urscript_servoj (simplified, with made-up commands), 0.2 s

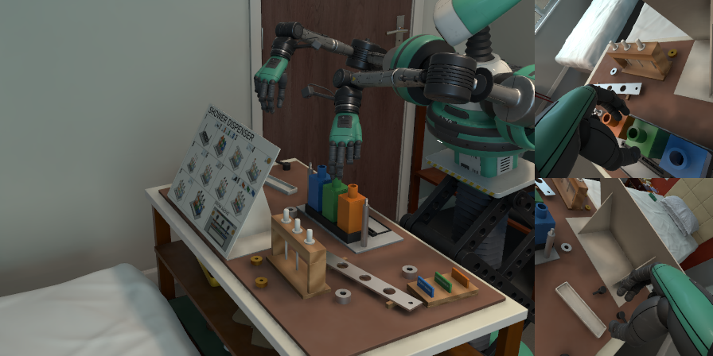R joints -42 80 70 115 101 -75 -13, 420 -390 1055, 0 0 -100, 86 50 0, 37, tips 15 21 124, 24 73 125, 6 73 125, -10 40 67, -21 39 60. L joints 120 2 -105 97 89 -105 142, 430 -41 990, 0 1 -100, -60 -80 -1, 48, tips 15 -16 125, 23 -78 125, 6 -78 125, -10 -40 66, -21 -39 60. Torso joints 238. Base. Camera 1271 1227 1627, -42 -82 -40, -89 46 -1
right: servoj([-0.7311, 1.3883, 1.2226, 2.0096, 1.7624, -1.3054, -0.2321])
right: rq_move(157)
right: set_thumb([0.015, 0.021, 0.124])
right: set_index([0.024, 0.073, 0.125])
right: set_middle([0.006, 0.073, 0.125])
right: set_ring([-0.010, 0.040, 0.067])
right: set_little([-0.021, 0.039, 0.060])
left: servoj([2.0963, 0.0343, -1.8267, 1.6884, 1.5518, -1.8242, 2.4759])
left: rq_move(129)
left: set_thumb([0.015, -0.016, 0.125])
left: set_index([0.023, -0.078, 0.125])
left: set_middle([0.006, -0.078, 0.125])
left: set_ring([-0.010, -0.040, 0.066])
left: set_little([-0.021, -0.039, 0.060])
set_torso([0.238])
set_base([0.000, 0.000, 0.0000])

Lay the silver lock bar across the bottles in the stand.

right: servoj([-0.7295, 1.3913, 1.2247, 2.0109, 1.7623, -1.3073, -0.2276])
right: rq_move(158)
right: set_middle([0.006, 0.072, 0.125])
right: set_ring([-0.011, 0.040, 0.066])
right: set_little([-0.022, 0.039, 0.060])
left: servoj([2.1539, 0.2033, -1.8367, 1.8266, 1.5002, -1.7693, 2.3456])
left: rq_move(115)
left: set_thumb([0.015, -0.013, 0.125])
left: set_index([0.023, -0.081, 0.125])
left: set_middle([0.006, -0.081, 0.125])
left: set_little([-0.021, -0.039, 0.059])
set_torso([0.237])
set_base([0.000, 0.000, -0.0002])
